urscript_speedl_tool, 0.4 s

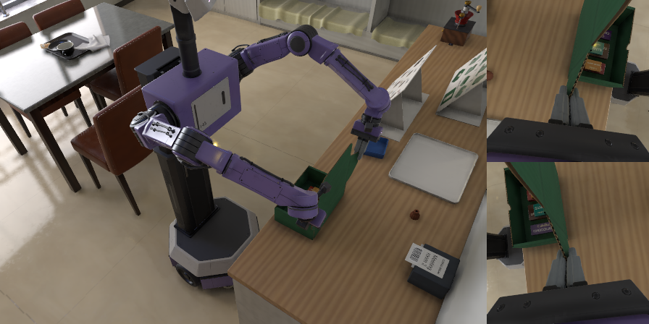R 163 991 715, 24 89 38, 82 3 -58, 7. L 364 991 999, -26 90 -35, -83 -2 56, 7. Base. Camera 1174, -4 71 71, 100 6 0

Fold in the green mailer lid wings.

speedl(in_tool([0.005, -0.048, 0.005, -0.45, 0.03, 0.56]), a=5) # right
rq_move(254) # right
speedl(in_tool([0.005, 0.044, 0.006, 0.42, 0.04, -0.47]), a=5) # left
rq_move(255) # left
set_base([0.000, 0.000, 0.000])
